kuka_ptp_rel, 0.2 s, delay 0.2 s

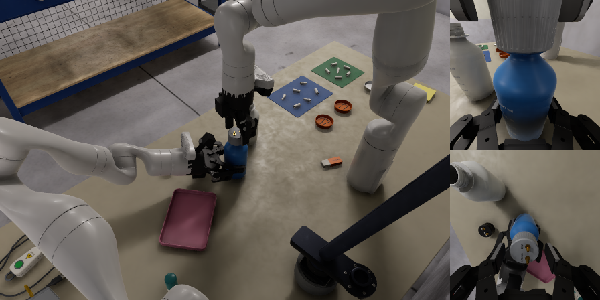R joints 88 32 71 114 -35 59 -106, 345 -96 169, 0 -1 -100, -97 25 0, 66. L joints -5 80 -42 97 -43 45 146, 347 -95 54, -48 -84 -26, -87 50 0, 63. Camera -80 389 796, 47 -49 -74, -72 -69 0

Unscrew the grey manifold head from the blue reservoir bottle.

R: PTP_REL {A1 0.05, A2 0.04, A3 -0.11, A4 0.23, A5 -0.13, A6 -0.24, A7 0.05}
L: GRIP(53.6)
